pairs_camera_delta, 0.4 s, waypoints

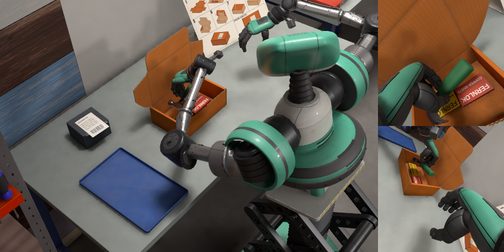R 250 -305 1961, -14 72 68, -98 1 -21, 51, tips 15 14 125, 21 80 125, 4 80 126, -12 80 121, -27 82 109. L -4 -126 1903, 6 71 70, 75 43 -51, 19, tips 17 -30 124, 16 -67 125, 3 -62 125, -12 -57 121, -28 -61 109. Base. Camera 2140, -6 -71 -70

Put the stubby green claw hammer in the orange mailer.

R: position x=+0 y=+0 z=+0 grip=+1 thumb thumb_x=+0 thumb_y=-1 thumb_z=+0 middle middle_x=+0 middle_y=+0 middle_z=+0 little little_x=+0 little_y=+0 little_z=+0 | L: position x=+6 y=+49 z=+46 rotation rx=+0.0 ry=-0.1 rz=+0.1 grip=-15 thumb thumb_x=+0 thumb_y=-38 thumb_z=-18 index index_x=+4 index_y=+27 index_z=-10 middle middle_x=+1 middle_y=+10 middle_z=-5 ring ring_x=+1 ring_y=+3 ring_z=-1 | base forward=+0 left=+0 turn_left=+0.0
